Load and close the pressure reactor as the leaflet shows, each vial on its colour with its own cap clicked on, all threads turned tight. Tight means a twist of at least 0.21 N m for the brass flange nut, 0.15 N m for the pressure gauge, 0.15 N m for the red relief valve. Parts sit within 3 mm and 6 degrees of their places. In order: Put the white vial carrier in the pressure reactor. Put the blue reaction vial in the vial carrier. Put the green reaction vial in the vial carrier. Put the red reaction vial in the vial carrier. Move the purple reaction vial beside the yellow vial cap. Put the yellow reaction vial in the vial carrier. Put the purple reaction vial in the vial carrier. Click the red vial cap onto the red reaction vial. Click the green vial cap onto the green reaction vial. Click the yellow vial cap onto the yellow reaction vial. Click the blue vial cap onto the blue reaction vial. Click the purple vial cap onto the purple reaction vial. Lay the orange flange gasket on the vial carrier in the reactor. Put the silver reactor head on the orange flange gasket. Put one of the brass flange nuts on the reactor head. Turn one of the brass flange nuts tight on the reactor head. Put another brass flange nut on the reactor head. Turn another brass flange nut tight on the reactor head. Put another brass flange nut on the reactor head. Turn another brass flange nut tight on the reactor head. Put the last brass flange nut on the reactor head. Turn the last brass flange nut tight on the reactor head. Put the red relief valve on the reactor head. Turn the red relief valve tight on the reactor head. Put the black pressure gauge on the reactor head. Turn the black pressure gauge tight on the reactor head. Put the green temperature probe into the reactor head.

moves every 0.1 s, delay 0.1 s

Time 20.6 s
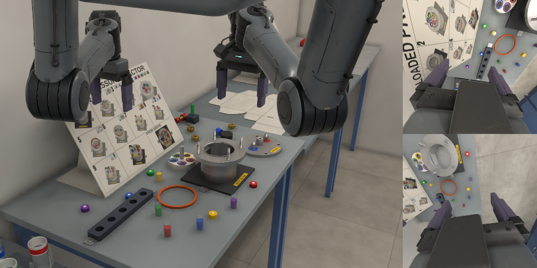C527 R525604498500600500587500451094e545572413 L441618522500600500587500451094e436575433

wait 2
Re507499502
Re511499504
Re510499505
hold
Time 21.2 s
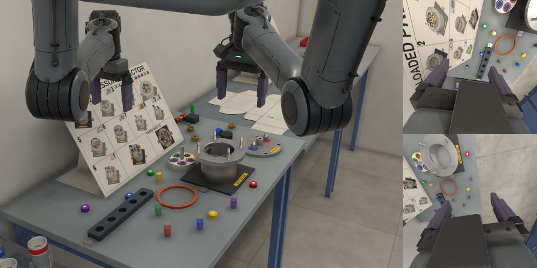C527 R525604498500600500587500451094e548571414 L441618522500600500587500451094e436575433

Re505499503
hold
hold
hold
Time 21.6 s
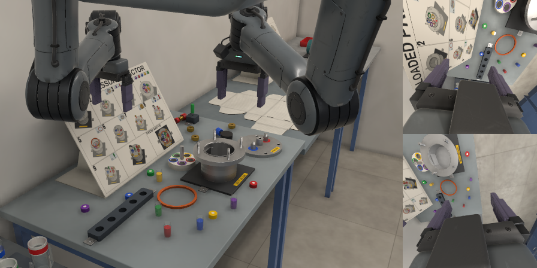C527 R525604498500600500587500451094e550571415 L441618522500600500587500451094e436575433

hold
B501498503
B504494509
B507489516
B510484523
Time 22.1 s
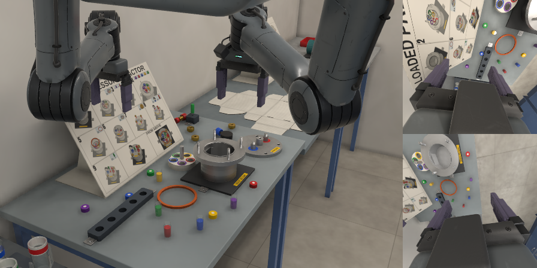C527 R525604499500600500588500453094e551571416 L441618521500600500588500453094e437575433

B512480530
B515476535
B518472541
B521468547
